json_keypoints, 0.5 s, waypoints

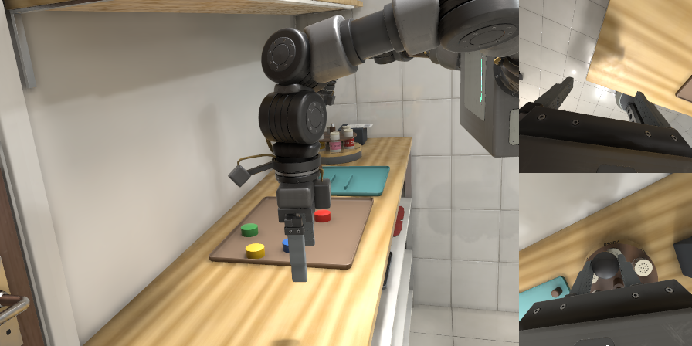R 568 -757 156, 32 -10 -94, -33 -95 -1, 44. L 480 540 182, 0 0 -100, 0 -100 0, 110. Base. Camera 382 1220 504, 21 -94 -27, -98 -19 -10
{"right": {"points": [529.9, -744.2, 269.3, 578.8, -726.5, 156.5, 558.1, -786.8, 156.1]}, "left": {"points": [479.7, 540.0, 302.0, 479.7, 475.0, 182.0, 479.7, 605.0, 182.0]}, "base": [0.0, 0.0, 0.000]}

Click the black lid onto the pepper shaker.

{"right": {"points": [529.3, -758.6, 251.4, 577.2, -747.2, 138.7, 558.9, -797.8, 138.7]}, "left": {"points": [479.9, 540.5, 301.5, 479.8, 475.5, 181.5, 479.8, 605.5, 181.5]}, "base": [0.0, 0.0, -0.001]}
